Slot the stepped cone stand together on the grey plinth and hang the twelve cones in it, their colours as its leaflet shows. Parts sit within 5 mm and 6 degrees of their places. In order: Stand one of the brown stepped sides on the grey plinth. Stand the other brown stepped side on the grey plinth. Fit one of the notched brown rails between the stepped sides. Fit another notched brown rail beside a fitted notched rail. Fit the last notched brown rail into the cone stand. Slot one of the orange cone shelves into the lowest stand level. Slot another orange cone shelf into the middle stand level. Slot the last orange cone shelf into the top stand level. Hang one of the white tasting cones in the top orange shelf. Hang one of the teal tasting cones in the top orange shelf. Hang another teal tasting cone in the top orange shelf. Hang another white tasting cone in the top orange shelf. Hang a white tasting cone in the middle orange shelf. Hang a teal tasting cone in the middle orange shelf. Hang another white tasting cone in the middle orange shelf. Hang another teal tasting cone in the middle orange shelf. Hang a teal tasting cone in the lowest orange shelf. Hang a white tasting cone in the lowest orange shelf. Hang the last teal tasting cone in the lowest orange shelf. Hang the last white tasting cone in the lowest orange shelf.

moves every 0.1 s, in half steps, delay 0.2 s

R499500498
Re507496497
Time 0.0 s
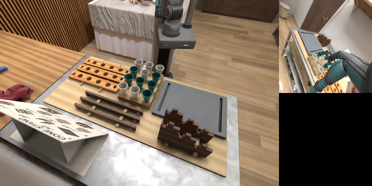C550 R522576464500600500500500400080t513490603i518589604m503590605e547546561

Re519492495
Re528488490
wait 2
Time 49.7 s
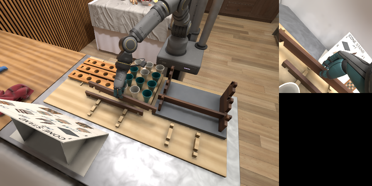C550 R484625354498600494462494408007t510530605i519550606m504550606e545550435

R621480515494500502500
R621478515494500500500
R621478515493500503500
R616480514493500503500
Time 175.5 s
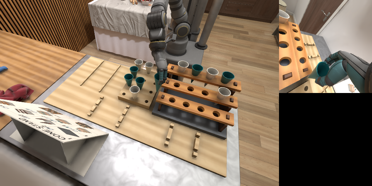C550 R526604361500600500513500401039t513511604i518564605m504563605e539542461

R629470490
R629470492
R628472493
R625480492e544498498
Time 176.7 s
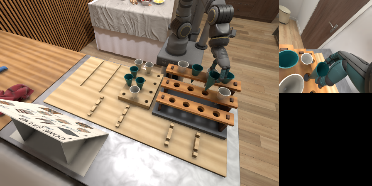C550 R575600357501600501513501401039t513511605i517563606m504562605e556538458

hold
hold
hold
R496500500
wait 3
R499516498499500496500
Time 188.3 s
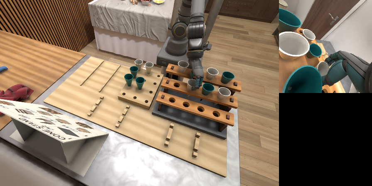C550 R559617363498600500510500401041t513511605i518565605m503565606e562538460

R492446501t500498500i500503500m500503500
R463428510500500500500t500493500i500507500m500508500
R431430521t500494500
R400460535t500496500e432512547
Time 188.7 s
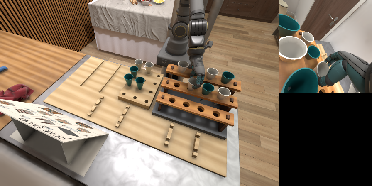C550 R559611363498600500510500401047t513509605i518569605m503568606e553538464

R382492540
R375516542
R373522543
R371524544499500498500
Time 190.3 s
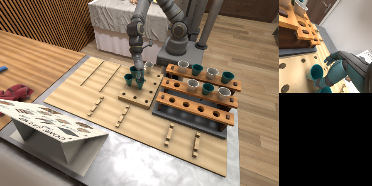C550 R499627384500600500510500401057t513504605i518574605m503574606e518555480

hold
R500514500
R503530501
R503540501
R504536500
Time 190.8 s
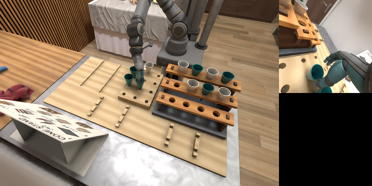C550 R499629384500600500510500401057t513504605i518574605m503574606e518555480

R502522499
R502510499
hold
hold
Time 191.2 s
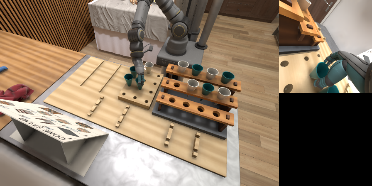C550 R500633384500600500510500401057t513504605i518574605m503574606e517556479

hold
R499502498t500504500i500494500m500495500
R499504498
Ri500494500m500495500
Rt500503500i500495500m500495500
Rt500503500i500495500m500495500
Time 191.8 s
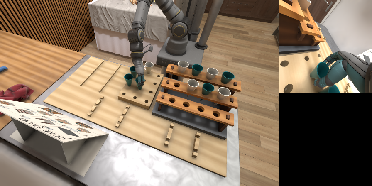C550 R500634384500600500510500401050t513507605i518569605m503570606e516556478

R498496501t500503500i500495500m500495500
R500476500t500504500i500498500m500494500
R500452500t500499500i500501500m500494500
R504420499t500500499i500499500m500499500
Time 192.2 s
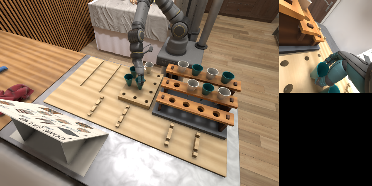C550 R500634384500600500510500401043t513509605i518565605m503565606e517556479

R509400497t500505500i499497500m500499499
R524390491t500511499i499494499m500498498
R545392483t500512499i500493499m500497499
R568406477i500493499
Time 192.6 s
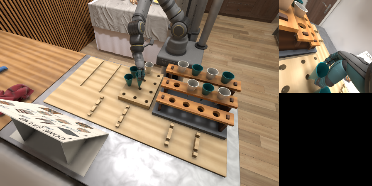C550 R501620384499600500510500401042t513509605i518564605m503563606e522551481

R587424470t501512499i500492499m500495499
R601442467
R608454464
R610458463
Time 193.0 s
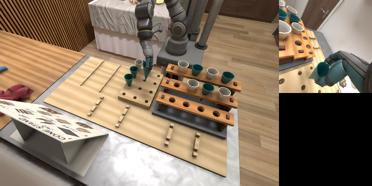C550 R513604380499600500510500401040t513510604i518563605m503563605e531545479

R610462463
R606472465
R599488467
R570512476
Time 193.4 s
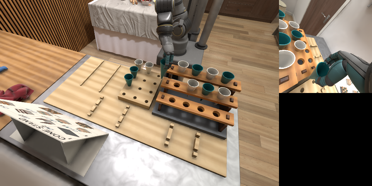C550 R532596373499600500510500401040t513510604i518563605m503562605e540541476

R539530485499500498500
R513528495
hold
hold
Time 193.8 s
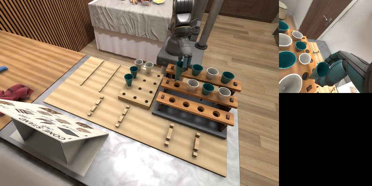C550 R544599369500600500510500401040t513510605i518563605m503562605e543540472

hold
R497518497499500492500
R497536497499500485500
R497558497501498485500
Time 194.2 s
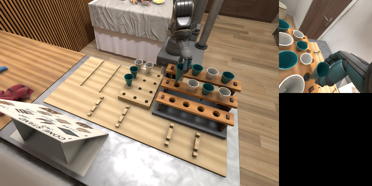C550 R544600369501600500510500400040t513510605i518563605m503562605e543540472

R497568499
R499566498
R499554498
R500538500
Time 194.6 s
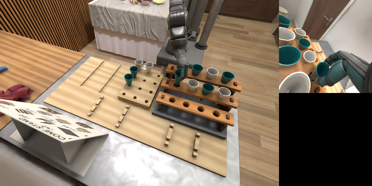C550 R544611369508600500511499401040t513510605i518563605m503562605e539541469

R498526501
R498516501
hold
Rt500512499
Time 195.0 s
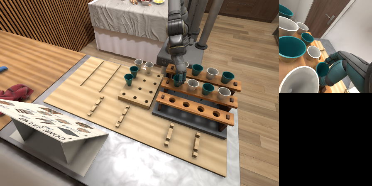C550 R544617369508600500511499401040t513510605i518563605m503562605e538541467

hold
hold
R497498499t500506500i500496500m500498500
R497496499t501500500i500499500m500499500
R498494501t500499500i500501500m500501500
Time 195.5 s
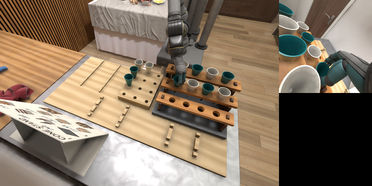C550 R544617369507600500511499401040t513510605i518563605m503562605e538541467

R500490500t500499500i500502500m500502500
R498472501t500498500i500502500m500503500
R492456501t500498500i500503500m500503500
R464456511499502503500t500493500i500508500m500509500e501500525
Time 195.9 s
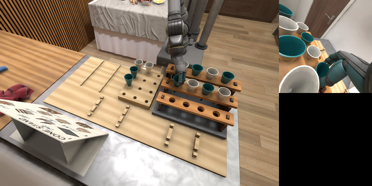C550 R544616369507600500511499401044t513508605i518565606m503564605e539541468

R432470523t500495500i500508500e486506531
R404496534501500504500t500497500
R390516537t500501500
R386528538501500504500m501501500
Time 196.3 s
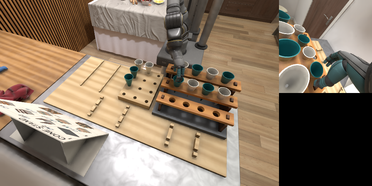C550 R537609372506600499510499401057t513503605i518573606m503572606e537542473

R386532538500500504500
R387534540
R386534538500500504500
R388534538501500504500
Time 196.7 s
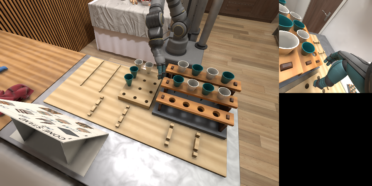C550 R517614379504600500510499401057t513504605i518574606m504574605e528547478

R388532538502500506500
R392532538
R398532536501500504500
R422534527
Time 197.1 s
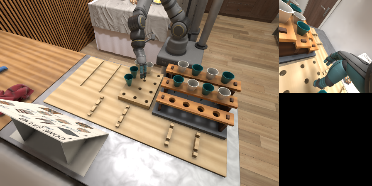C550 R497620386502600500511500401057t513504605i518574606m504574605e520553481

R451534516
R477524507
R492512501499502503500
hold
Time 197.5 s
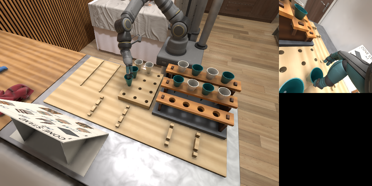C550 R485626390501600500511500401057t513504605i518574606m504574605e515558482

hold
R500500500
R500502500
R500514500
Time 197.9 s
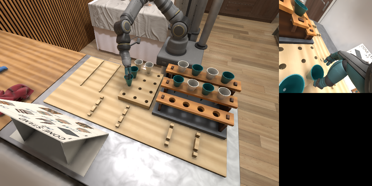C550 R484627390500600500510500401057t513504605i518574606m504574605e515558482

R502528499
R503536501
R504534500
R502522499
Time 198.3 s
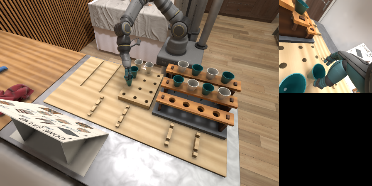C550 R484631391500600500510500401057t513504605i518574606m504574605e514559482

hold
hold
hold
R500502500t500502500i500498500m500497500
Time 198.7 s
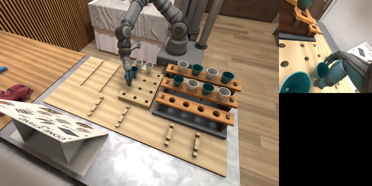C550 R485633391500600500510500401057t513504605i518574606m504574605e513560482

R500504500t500504500i500496500m500495500
Rm500495500
Rt500504500i500496500m500495500
Rt500504500i500495500m500495500
R499496498m500495500
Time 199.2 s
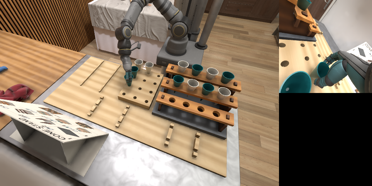C550 R485634391500600500510500401049t513508605i518570606m504569606e513560482

R499476498t500504500i500495500m500495500
R499448498t500499500i500495500m500499500
R501416497501500502500i500495500
R507394495t500503499i500498499m500498499
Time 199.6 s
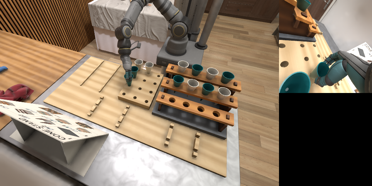C550 R485632391500600500510500401043t513510605i518566606m504565606e513560482

R517380489t500510499i499497499m500497499
R530378482t501514499i499495499m500496499
R550388473t500512499e538468488
R567402462t500512499i500493499m500494499
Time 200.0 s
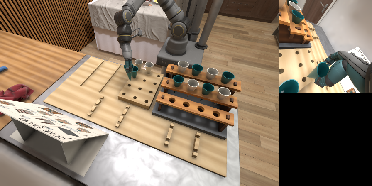C550 R487611389499600500510500401041t513510604i518564605m504564605e521552481

R584426451t500511499i500492499
R599448444501500497500
R607472439
R611488437
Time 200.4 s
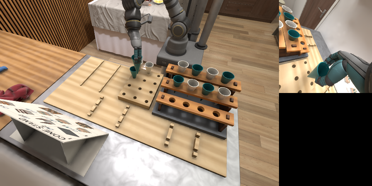C550 R501596381499600500510500401040t513511605i518564605m504563605e528547478

R613500437
R613506437
R611510437
R611512437
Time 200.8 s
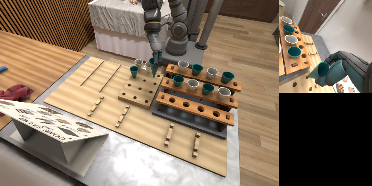C550 R520595370500600501510501401040t513511605i518564605m504563605e536543471

R611512437
R613510437
R611510437
R611510437
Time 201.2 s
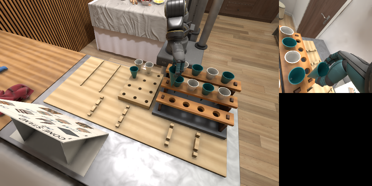C550 R540597359500600501510501401040t513511605i518564605m504563605e543540462

R614510438
R615510436499498498500
R615510436
R614512438
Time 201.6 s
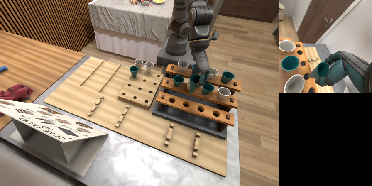C550 R560599348500600501510501401040t513511605i518564605m504563605e545542451

R609522442497500499500
R598532448
R570544463
R539544479
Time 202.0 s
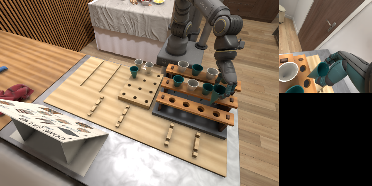C550 R579603337501600501510501401040t513511605i518564605m504563605e548547437

R514532493
hold
hold
hold
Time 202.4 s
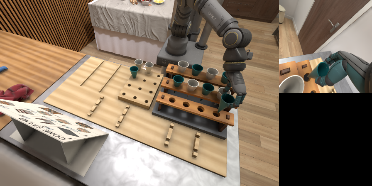C550 R584609334501600500510500401040t513511605i518564605m504563605e550550433

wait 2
R498514501500500504500
R497532499499500509500
R497556499499500509500e503508486
R500566500e501510485
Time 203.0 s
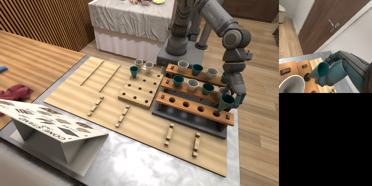C550 R584610335500600500510500401040t513511605i518564605m504563605e551550432

R498564501e499512485
R498554501e502510489
R498538501e501508491
R498526501
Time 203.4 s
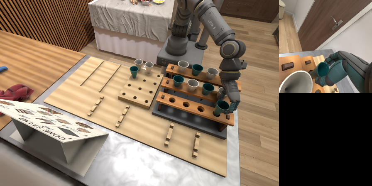C550 R584621334497600500510500401040t513511605i518564605m504563605e551552430

R498514501
hold
hold
hold
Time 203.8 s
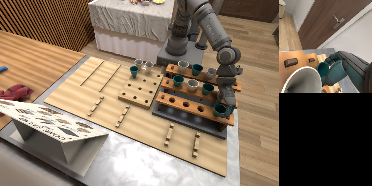C550 R584626334497600500510500401040t513511605i518563605m504563605e551552429

R498498501t500506500i500497500m500498500
R498496501t500499500i500499500m500499500
R498494501i500501500m500501500
R498490501t500499500i500502500m500502500
R498468501t500499500i500502500m500502500
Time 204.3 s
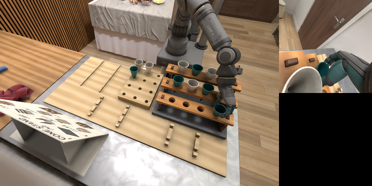C550 R584625334497600500510500401043t513509605i518564605m504564606e551552429

R495444504t500498500i500503500m500503500
R486414514500498500500t500493500i500508500m500509500
R473398529500496500500t500494500
R450402555499492498500t500497500
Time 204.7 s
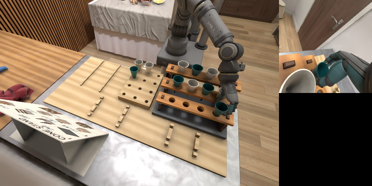C550 R583619335497600500510500401047t513507605i518567605m503567606e551551430

R432424576499490498500t500501500
R419454592501488497500
R414474596502488499500
R422490589502488499500e564466596
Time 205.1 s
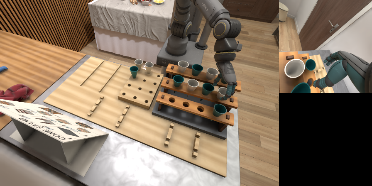C550 R573603347498600499516499401057t513504605i518574605m503574606e548542448

R431498577504490500500e613476569
R441502565504492500500e631492543
R436498569502490499500e613502533
R424492584499488498500
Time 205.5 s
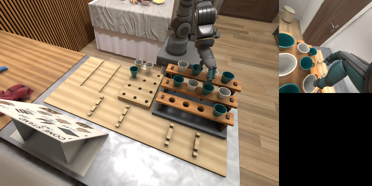C550 R561602361497600500522501402057t513504605i518574605m503574606e564538461

R414486596499486498500
R410486602499486498500
R410488602501486497500
R410492602501486497500
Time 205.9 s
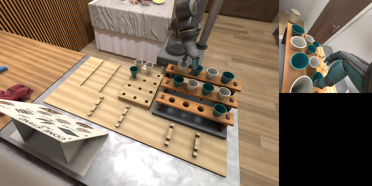C550 R547600377498600499529500404057t513504605i518574605m503574606e576539467

R408494603502486499500
R408498603504486499500e490498497
R408508603504488499500
R409524600504488499500
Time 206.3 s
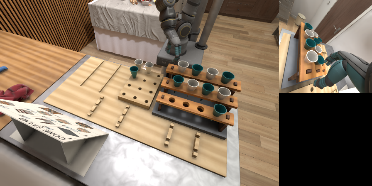C550 R532598395499600498538499407057t513504605i518574605m503574606e577539470

R417548591504488499500
R426574581504488499500
R444598561
R461612544503494501500
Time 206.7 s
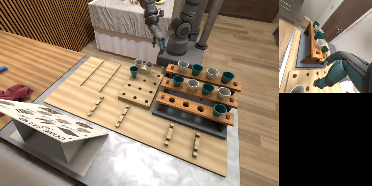C550 R518605411500600499544499410057t513504605i518574605m503574606e570538468

R477604525
R488586513
R495554504
hold
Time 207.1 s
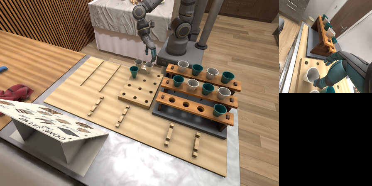C550 R512623417500600500547500412057t513504605i518574605m503574606e559537467

hold
hold
R499516498
R501532497
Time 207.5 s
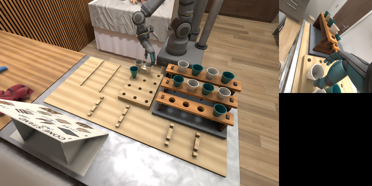C550 R512626417500600500547500412057t513504605i518574605m503574606e557537466

R501540497
R501536497
R501522497
hold
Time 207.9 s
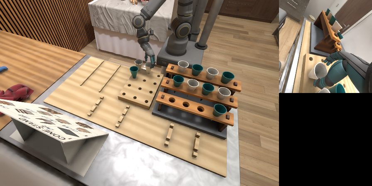C550 R513632417500600500547500412057t513504605i518574605m503574606e553538466

hold
hold
R499502498t500502500i500497500m500497500
R497504499t500504500i500495500m500495500
hold
